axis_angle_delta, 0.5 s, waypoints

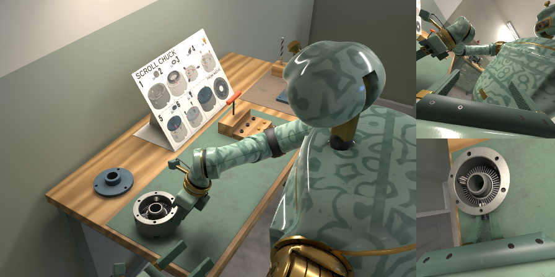R 428 -68 48, 34 16 -92, -4 -98 -19, 17. L 300 109 175, -41 -89 21, -75 46 47, 110. Base. Camera 51 568 897, 32 -72 -62, -92 -39 -2

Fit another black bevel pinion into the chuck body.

right position: 0.0 -0.1 0.0; rotation: -0.69 0.33 -0.64 0.1; gripper: 3.2
left position: 0.0 0.0 0.0
base: 0.0 0.0 0.0
